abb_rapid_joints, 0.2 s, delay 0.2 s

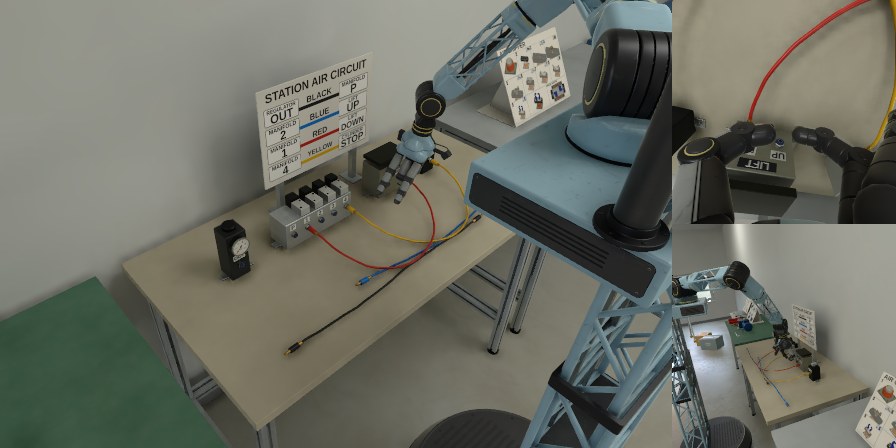R joints 54 82 40 99 -93 32 -61, 667 -208 97, 13 5 -99, -27 96 2, 18, tips 0 -22 157, 30 125 156, 0 20 160, -30 125 157. Torso joints 905. Base. Camera -213 828 1008, 59 -50 -63, -65 -76 0
MoveAbsJ [53.7,81.8,40.4,99.1,-92.8,32.4,-61.0], vmax, fine, tool0;
g_MoveTo 18.3;
Set_thumb [0.0,-21.8,157.4];
Set_index [30.3,125.2,156.3];
Set_middle [0.0,19.8,159.6];
Set_ring [-30.3,125.2,156.5];
Set_torso [905.0];
Set_base [0.0,0.0,0.0];

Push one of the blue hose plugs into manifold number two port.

MoveAbsJ [52.1,80.1,39.7,108.6,-100.5,31.1,-66.1], vmax, fine, tool0;
g_MoveTo 17.9;
Set_thumb [0.0,-22.2,157.6];
Set_index [30.3,125.6,156.0];
Set_middle [0.0,20.5,159.5];
Set_ring [-30.3,125.4,156.4];
Set_torso [903.3];
